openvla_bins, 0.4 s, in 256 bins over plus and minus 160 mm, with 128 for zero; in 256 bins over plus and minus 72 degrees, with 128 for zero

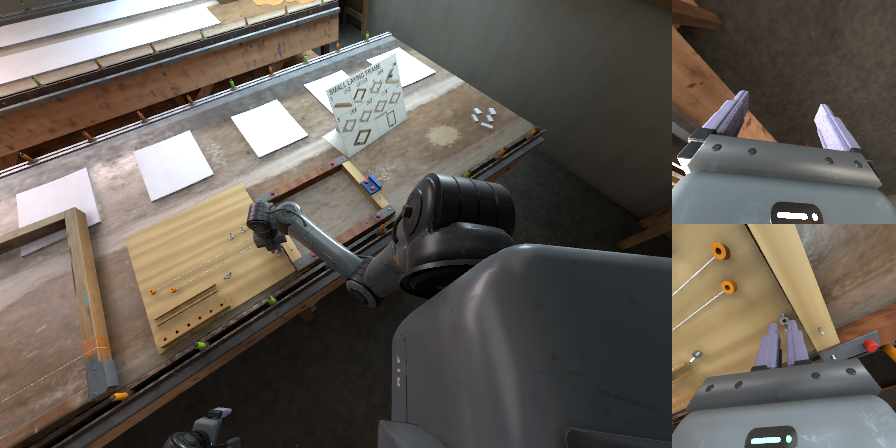R -210 85 886, 0 50 87, 97 -21 12, 13. L -316 568 678, 0 50 87, -12 86 -49, 94. Base. Head -83 60. Camera 1654, 0 -50 -87

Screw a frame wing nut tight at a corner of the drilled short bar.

127 139 145 128 128 128 36 128 128 128 128 128 128 255 128 128 128 128 128
